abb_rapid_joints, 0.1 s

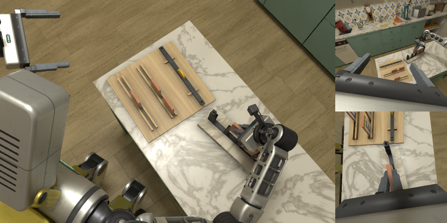R joints 58 58 -40 74 -85 95 -67, 503 -358 147, 10 48 -87, 98 -21 0, 9. L joints 104 54 -36 128 -86 85 25, 346 124 504, 72 -57 -40, -69 -66 -29, 110. Torso joints 383. Base. Camera 168 -296 1117, 26 17 -95, 54 -84 -1
T_ROB_R: MoveAbsJ [58.3,57.7,-40.5,73.8,-84.8,95.3,-67.0], vmax, fine, tool0;
T_ROB_R: g_MoveTo 9.3;
T_ROB_L: MoveAbsJ [103.6,54.2,-35.7,128.3,-86.1,84.8,25.4], vmax, fine, tool0;
T_ROB_L: g_MoveTo 110.0;
Set_torso [382.7];
Set_base [0.0,0.0,0.0];

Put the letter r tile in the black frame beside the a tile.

T_ROB_R: MoveAbsJ [54.6,57.6,-41.0,73.4,-85.3,91.5,-69.1], vmax, fine, tool0;
T_ROB_R: g_MoveTo 0.3;
